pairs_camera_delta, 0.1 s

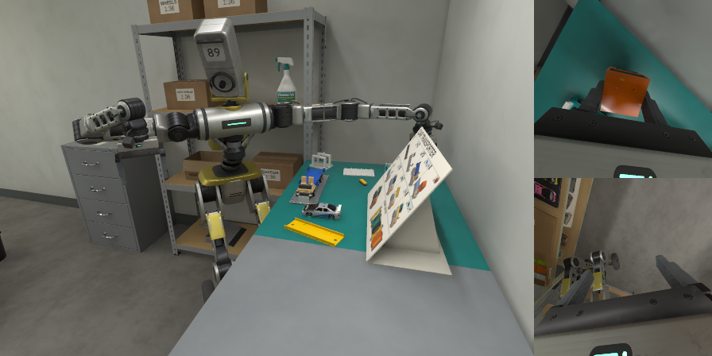R -379 -2 940, 4 93 37, -94 17 -31, 110. L 645 -64 1248, 21 91 36, 12 34 -93, 60. Base. Camera 1294, -4 -93 -37

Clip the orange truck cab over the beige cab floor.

R: position x=+0 y=+0 z=+0 | L: position x=-47 y=-18 z=-14 rotation rx=-3.6 ry=-15.9 rz=-4.4 grip=-10 | base forward=+0 left=+0 turn_left=+0.0
